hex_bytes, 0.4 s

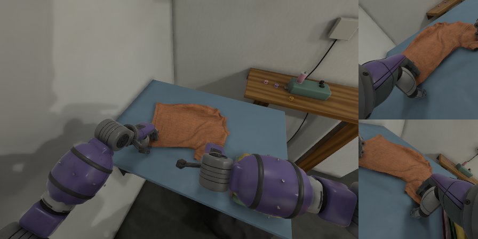R 95 529 264, -5 100 5, 36 -3 93, 46, tips 15 16 125, 21 77 125, 4 78 125, -12 78 122. L -110 529 347, 8 100 1, -35 3 -94, 46, tips 15 -16 125, 21 -77 125, 4 -78 125, -13 -78 121. Base. Head 8 48. Camera 545, 0 74 67, 100 0 0

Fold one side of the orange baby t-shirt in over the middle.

7FD83580C800800800A678028378018007B88018017D17FF8007A88017FE7CC80A800800800A568027CD8018008318008018347FF80082F801800800800800800
